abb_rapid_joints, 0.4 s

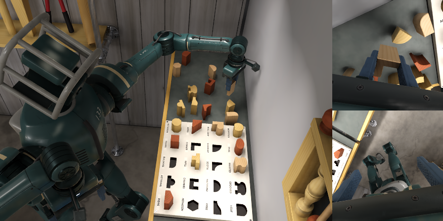R joints 149 53 -103 115 -43 108 -95, 290 -218 367, 0 0 -100, -35 -94 0, 110. L joints 80 88 -71 76 87 -98 -22, 366 623 138, 0 0 -100, -17 -99 -1, 37. Torso joints 347. Base. Camera 649 -426 1124, -34 58 -74, 86 51 1
T_ROB_R: MoveAbsJ [149.1,53.5,-102.6,114.5,-43.2,107.5,-95.3], vmax, fine, tool0;
T_ROB_R: g_MoveTo 110.0;
T_ROB_L: MoveAbsJ [79.7,88.1,-71.1,76.0,87.3,-98.0,-22.3], vmax, fine, tool0;
T_ROB_L: g_MoveTo 37.2;
Set_torso [347.5];
Set_base [0.0,0.0,0.0];

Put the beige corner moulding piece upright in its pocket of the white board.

T_ROB_L: MoveAbsJ [79.2,90.0,-69.9,86.6,89.6,-99.3,5.5], vmax, fine, tool0;
T_ROB_L: g_MoveTo 24.4;
Set_base [-0.1,0.2,0.0];
